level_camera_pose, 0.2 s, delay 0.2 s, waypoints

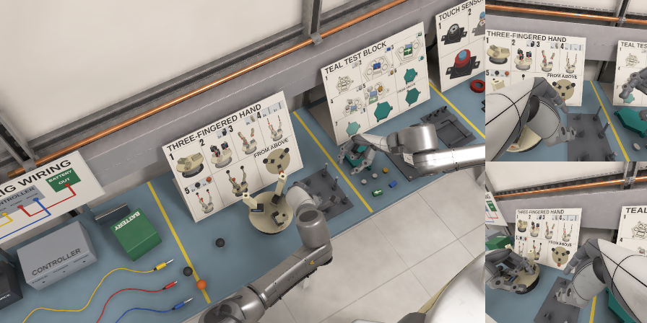R 253 1211 715, -53 76 -38, -58 0 81, 17, tips 15 27 134, 16 74 135, 7 47 80, -11 44 71. L 147 1259 649, 44 78 44, 70 1 -72, 17, tips 15 -27 134, 16 -74 135, 7 -48 78, -11 -43 71. Camera 1407, -4 85 52, 100 5 0
R563803429447576462442500581017t500500500i500500500m500500500r500500500 L537815412544578544570501428017t500500500i500500500m500500500r500500500

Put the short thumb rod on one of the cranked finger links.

R563803429448577462442500581017 L554827414552579532553499415018t500501500i500501500m500500502
